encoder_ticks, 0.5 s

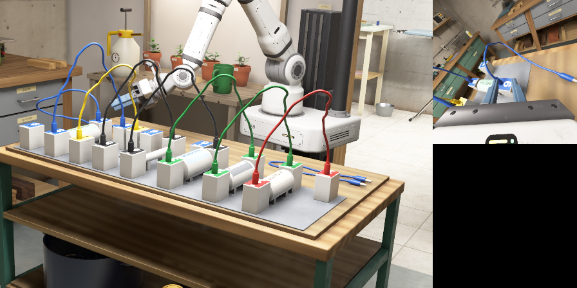R joints 8 33 121 -134 46 11, 653 -199 986, 67 -61 -41, -73 -49 -47, 28. Torso joints 512. Base. Camera 1876 1263 1424, -73 -63 -28, -66 75 6
2139,2428,3422,523,2566,2172,28,512,0,0,2048

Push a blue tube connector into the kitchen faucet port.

2126,2429,3408,651,2586,2314,28,512,0,0,2048
